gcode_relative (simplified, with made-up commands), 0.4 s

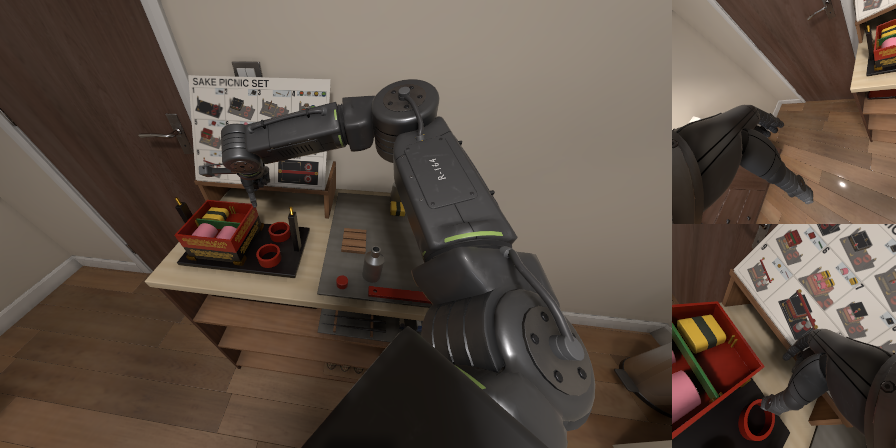R 632 -230 976, 5 3 -100, 86 -50 3, 38, tips 13 5 105, 13 74 105, 5 37 62, -8 33 55, -18 33 49. L 428 342 1162, 0 0 -100, -100 0 0, 81, tips 13 10 103, 18 -89 104, 3 -90 105, -11 -90 102, -24 -88 86. Base. Head -42 43. Camera 115 -55 1331, 54 -50 -68, -67 -74 0

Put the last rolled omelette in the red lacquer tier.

T1 G91 G1 X-54.3 Y-74.7 Z9.4 A-1.8 B0.3 C12.8 S37.8
T2 G91 G1 X0.0 Y-0.5 Z0.1
